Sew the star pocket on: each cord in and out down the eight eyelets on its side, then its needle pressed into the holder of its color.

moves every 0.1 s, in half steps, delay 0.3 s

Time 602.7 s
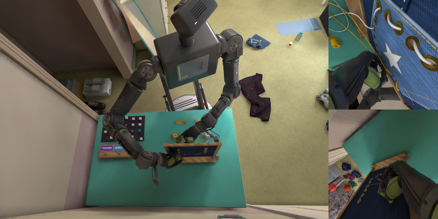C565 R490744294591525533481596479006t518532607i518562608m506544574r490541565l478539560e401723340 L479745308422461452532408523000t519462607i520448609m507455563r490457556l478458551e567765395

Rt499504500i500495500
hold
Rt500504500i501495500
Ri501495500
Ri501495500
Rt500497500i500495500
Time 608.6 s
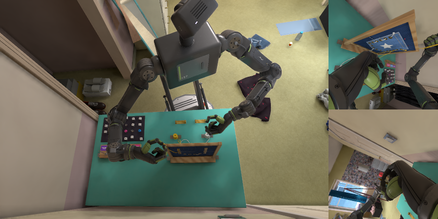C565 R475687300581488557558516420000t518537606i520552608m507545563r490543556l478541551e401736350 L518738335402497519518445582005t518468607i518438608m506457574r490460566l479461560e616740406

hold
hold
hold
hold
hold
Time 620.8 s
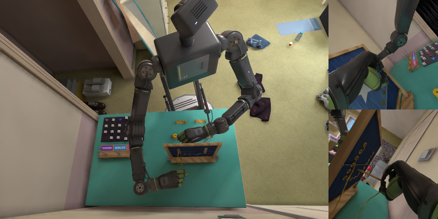C565 R489749276570567523566426512000t517537606i520552607m507545563r490543556l478541551e428736331 L486750318433570475569571515005t518468607i518438608m506457574r490460566l479461560e589749382

hold
hold
hold
hold
R502498501
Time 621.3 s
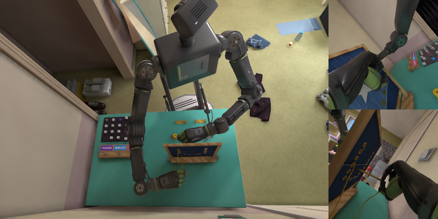C565 R489749276570567523566426512000t518537606i520552607m507545563r490543556l478541551e428736331 L486750318433570475569571515005t518468607i518438608m506457574r490460566l479461560e589749382

hold
hold
hold
hold
hold
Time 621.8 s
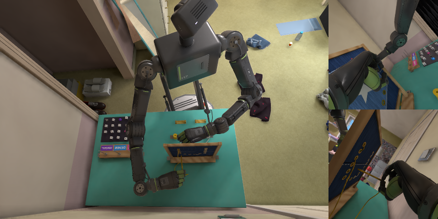C565 R489749276570567523566426512000t519536606i520552607m507545563r490543556l478541551e428736331 L486750318433570475569571515005t518468607i518438608m506457574r490460566l479461560e589749382

R500496503
hold
hold
hold
hold
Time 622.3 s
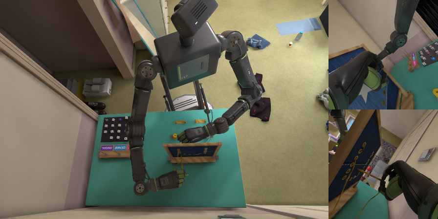C565 R489749276570567523566426512000t519536606i520552607m507545563r490543556l478541551e428736331 L486750318433570475569571515005t518468607i518438608m506457574r490460566l479461560e589749382

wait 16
Rt500510496
hold
hold
hold
hold
hold
hold
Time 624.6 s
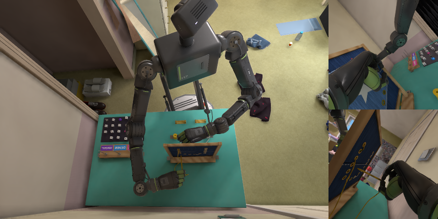C565 R489749276570567523566426512000t518537607i520552607m507545563r490543556l478541551e428736331 L486750318433570475569571515005t518468607i518438608m506457574r490460566l479461560e589749382

hold
hold
hold
hold
hold
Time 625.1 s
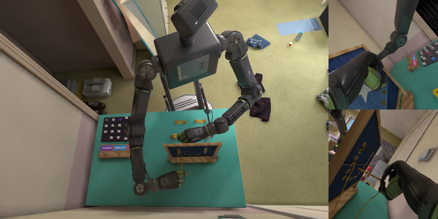C565 R489749276570567523566426512000t518537607i520552607m507545563r490543556l478541551e428736331 L486750318433570475569571515005t518468607i518438608m506457574r490460566l479461560e589749382

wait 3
Rt500510494i501491494
hold
hold
R501498513502496501500
R501498523502494501500
R500496524503494500500
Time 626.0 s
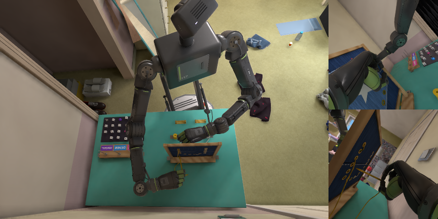C565 R489749276570567523566426512000t518537607i520552607m507545563r490543556l478541551e428736331 L486750318433570475569571515005t518468607i518438608m506457574r490460566l479461560e589749382

R499496522
R500496520
R499498522499498502500
R502498531497488500500
R508498540497480500500
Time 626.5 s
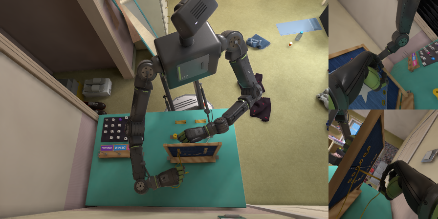C565 R489749280570567527566426513000t516537607i521552608m507545563r490543556l478541551e426738334 L486750318433570475569571515005t518468607i518438608m506457574r490460566l479461560e589749382

R509498543496478502500
R503498544496480502500
R495500548499486502500t505509495
R488502551
R485500546
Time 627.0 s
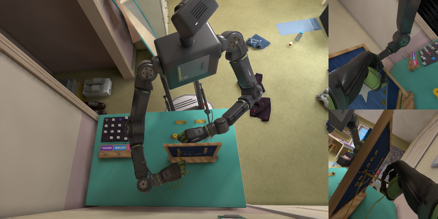C565 R490749287565568533564427524000t515537606i521552608m507545563r490543556l478541551e426739334 L486750318433570475568571515005t518468607i518438608m506457574r490460566l479461560e589749382

R487500540
R493500527
hold
hold
hold
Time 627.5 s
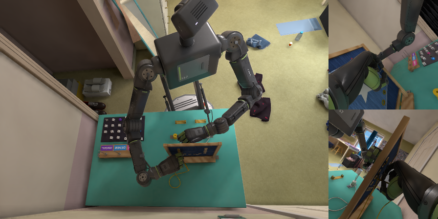C565 R487750297563569536564428526000t515537606i521552608m507545563r490543556l478541551e421742340 L486750318433570475569571515005t518468607i518438608m506457574r490460566l479461560e589749382

hold
hold
hold
hold
hold
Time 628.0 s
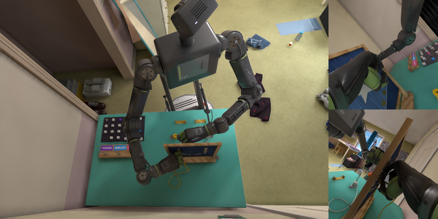C565 R487750298563569536564428526000t517537607i521552608m507545563r490543556l478541551e420743341 L486750318433570475569571514005t518468607i518438608m506457574r490460566l479461560e589749382

hold
hold
R505496489t503510494
R510494473
R509492460
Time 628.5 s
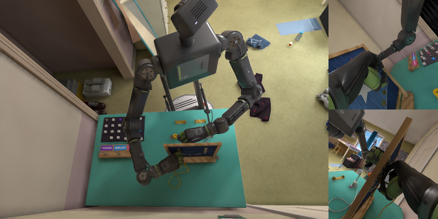C565 R487750298563569536564428526000t517537607i521552608m507545563r490543556l478541551e420743341 L486750318433570475569571515005t518468607i518438608m506457574r490460566l479461560e589749382

R507490456502500501500
R507482463512504501500
R509472474523510499500
R509464484536516498500e501494496
R509456491544518500500
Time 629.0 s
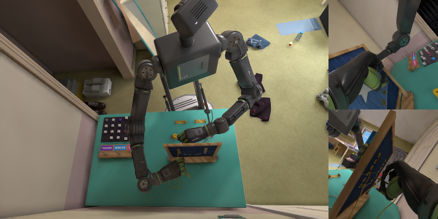C565 R489748287563567538564427523000t517537607i521552608m507545563r490543556l478541551e428737332 L486750318433570475569571515005t518468607i518438608m506457574r490460566l479461560e589749382

R506450492552516500500
R503446490554514497500
R498444489554512497500
R491440489554510497500
R484434488555506495500
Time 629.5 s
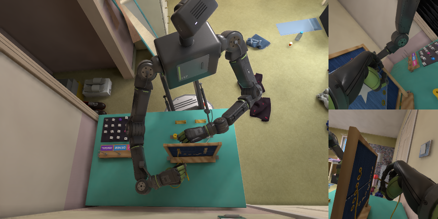C565 R491737284570549552564424486000t517537607i521552608m507545563r490543556l478541551e427737332 L486750318433570475569571515005t518468607i518438608m506457574r490460566l479461560e589749381

R478432489555504495500e477494505
R470428491555500495500
R461424497556498498500e476496510
R452420505555498502500e470500518
R447418516554498507500t504510494e455496525
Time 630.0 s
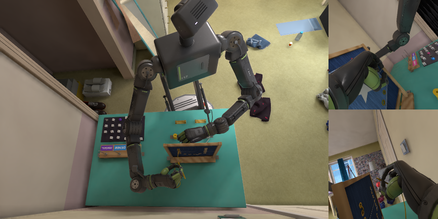C565 R487719281574516565560441446000t517537607i521552608m507545563r490543556l478541551e423737334 L486750318433570475569571515005t518468607i518438608m506457574r490460566l479461560e589749381

R451422534552498513500e440494536
R461428551550500519500e427488547
R482440563548502522500e422480555
R500454569545504520500e432480554
R514470559534502514500e457490540
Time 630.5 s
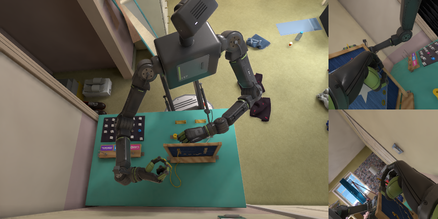C565 R474697286574488566563478426000t518537607i521552608m507545563r490543556l478541551e411736341 L486750318433570475568571515005t518468607i518438608m506457574r490460566l479461560e589749382

R517482542523500509500e475494524
R511490523
hold
hold
hold
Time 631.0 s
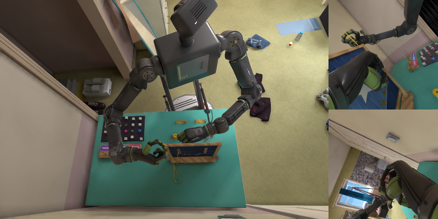C565 R475688300578479559562512423000t518537606i521552608m507545563r490543556l478541551e396732353 L486750318433570475568571515005t518468607i518438608m506457574r490460566l479461560e589750381

hold
hold
hold
hold
hold
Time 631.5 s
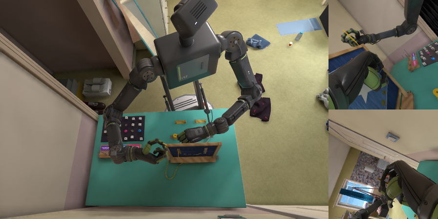C565 R475688300578479559562512423000t518537606i521552608m507545563r490543556l478541551e396732353 L486750318433570475569571515005t518468607i518438608m506457574r490460566l479461560e589750381

hold
hold
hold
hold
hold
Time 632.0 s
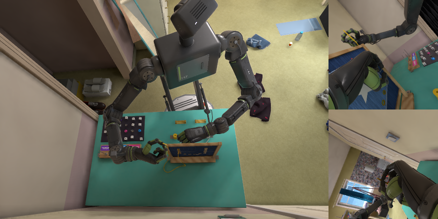C565 R475688300578479559562512423000t518537606i521552608m507545563r490543556l478541551e396732353 L486750318433570475569571515005t518468607i518438608m506457574r490460566l479461560e589750381

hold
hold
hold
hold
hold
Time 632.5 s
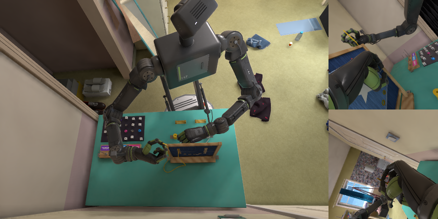C565 R475688300578479559562512423000t518537606i521552608m507545563r490543556l478541551e396732353 L486750318433570475569571515005t518468607i518438608m506457574r490460566l479461560e589750381

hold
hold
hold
R499502504493500507500
R497506508486498512500
R497506508482498514500
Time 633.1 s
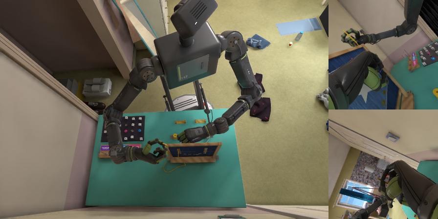C565 R475688300578479559562512423000t518537606i521552608m507545563r490543556l478541551e396732353 L486750318433570475569571515005t518468607i518438608m506457574r490460566l479461560e589750381

R499506509485500514500
R499504512491500509500
R500500514
R501498516
R502498514
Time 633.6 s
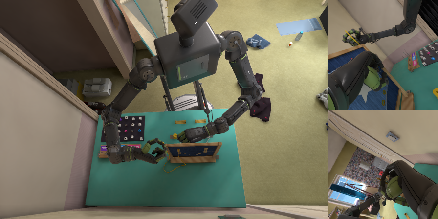C565 R474691301579493561562510422000t518537606i521552608m507545563r490543556l478541551e394729353 L486750318433570475569571515005t518468607i518438608m506457574r490460566l479461560e589750381

R501508508
R501522506
R499536504
R499550504502500501500
R498560503503500502500
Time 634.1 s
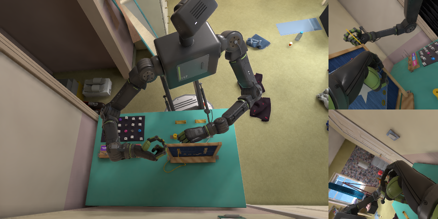C565 R474692304578495562562509422000t518537606i521552608m507545563r490543556l478541551e393730355 L486750318433570475569571515005t518468607i518438608m506457574r490460566l479461560e589750381

R498562503505500503500
R500556503
R500546503
R501530506502500501500
R502516504
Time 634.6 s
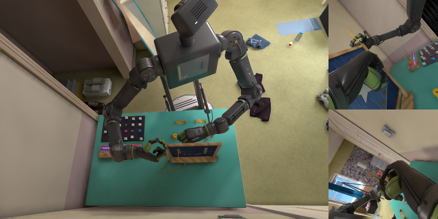C565 R473703304579494561562510422000t523537606i521552608m507545563r490543556l478541551e394735359 L486750318433570475569571515005t518468607i518438608m506457574r490460566l479461560e589750381

hold
Rt497509496
hold
hold
hold
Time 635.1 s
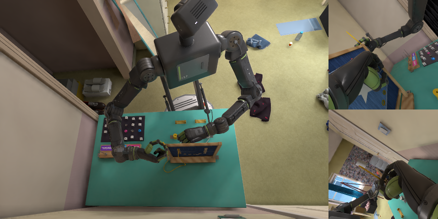C565 R473708304579494561561511422000t523537606i521552608m507545563r490543556l478541551e394737361 L486750318433570475569571514005t518468607i518438608m506457574r490460566l479461560e589750381

R505494496
R508480489
R512470479490498500500
R518470471480496500500t497511494
R523478465474494501500
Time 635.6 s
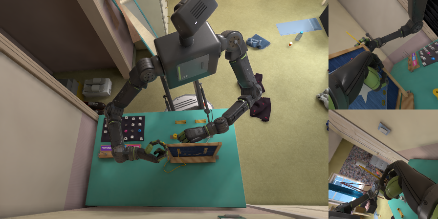C565 R473708303579494561562512422000t522538606i521552608m507545563r490543556l478541551e395736359 L486750318433570475569571515005t518468607i518438608m506457574r490460566l479461560e589750381

R523484460468494504500
R521490456465494504500
R519496457464494506500
R513506458464494506500
R509512460464492506500
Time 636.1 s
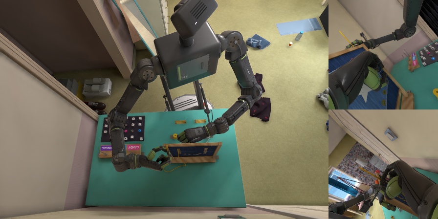C565 R478703293576509565565495424000t520538606i521552608m507545563r490543556l478541551e405734344 L486750318433570475569571515005t518468607i518438608m506457574r490460566l479461560e589750381

R507520463465492507500
R503528465467492506500
R498536469465492504500
R497542473463492503500
R495546479464490502500
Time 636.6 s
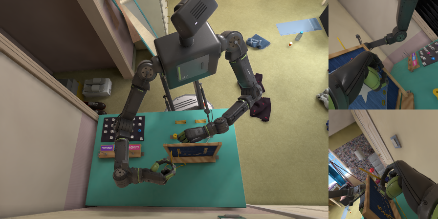C565 R480707282571532563571477433000t520538606i521552608m507545563r490543556l478541551e414730334 L486750318433570475569571515005t518468607i518438608m506457574r490460566l479461560e589750381

R494550484464488499500
R497552490465488497500
R501554496465490497500
R504554501465490494500
R508552503466488493500
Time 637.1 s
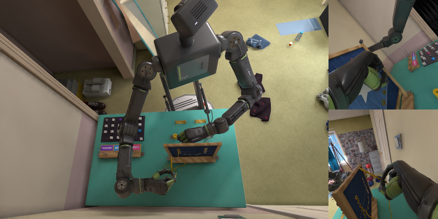C565 R478720274565553555576458451000t520538606i521552608m507545563r490543556l478541551e421727329 L486750318433570475569571515005t518468607i518438608m506457574r490460566l479461560e589750381

R511552505466488493500
R516550509465490490500
R521546512467490488500e513516507
R524542515467490488500e514516505
R529540518468490487500e517520507
